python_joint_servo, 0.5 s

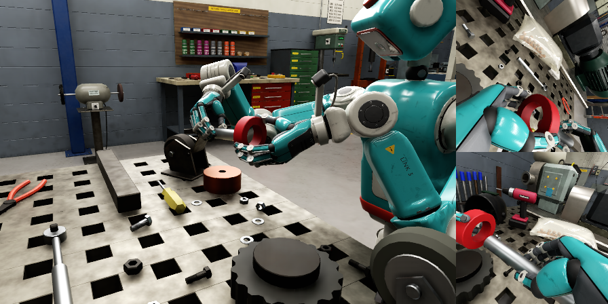R joints 72 38 -24 92 82 -79 34, 435 -103 200, -8 67 -74, 96 24 12, 11, tips 10 20 82, 13 42 83, 3 40 82, -8 37 80, -18 36 72. L joints 57 13 -25 119 35 -79 140, 425 -14 217, 39 -92 8, -72 -25 64, 47, tips 11 -3 82, 13 -59 83, 2 -61 83, -8 -58 81, -19 -56 72. Torso joints 223. Camera 669 370 315, -46 -85 -27, -88 47 1
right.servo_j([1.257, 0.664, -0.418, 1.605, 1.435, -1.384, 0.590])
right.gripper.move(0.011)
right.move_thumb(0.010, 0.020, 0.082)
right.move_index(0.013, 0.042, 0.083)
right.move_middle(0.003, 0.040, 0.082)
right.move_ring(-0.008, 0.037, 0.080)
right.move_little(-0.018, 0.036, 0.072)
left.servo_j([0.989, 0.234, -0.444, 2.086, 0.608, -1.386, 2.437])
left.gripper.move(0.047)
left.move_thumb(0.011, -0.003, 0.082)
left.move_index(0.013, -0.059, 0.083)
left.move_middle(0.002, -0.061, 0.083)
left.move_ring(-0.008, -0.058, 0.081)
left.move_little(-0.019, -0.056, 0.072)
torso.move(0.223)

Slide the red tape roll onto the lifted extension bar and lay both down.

right.servo_j([1.259, 0.664, -0.418, 1.604, 1.435, -1.385, 0.590])
right.gripper.move(0.000)
right.move_thumb(0.015, 0.047, 0.068)
right.move_index(0.013, 0.023, 0.074)
right.move_middle(0.003, 0.032, 0.079)
right.move_ring(-0.008, 0.036, 0.079)
right.move_little(-0.017, 0.035, 0.071)
left.servo_j([0.960, 0.156, -0.517, 2.088, 0.448, -1.367, 2.505])
left.gripper.move(0.033)
left.move_thumb(0.010, -0.035, 0.075)
left.move_index(0.012, -0.041, 0.082)
left.move_middle(0.002, -0.050, 0.082)
left.move_ring(-0.007, -0.054, 0.080)
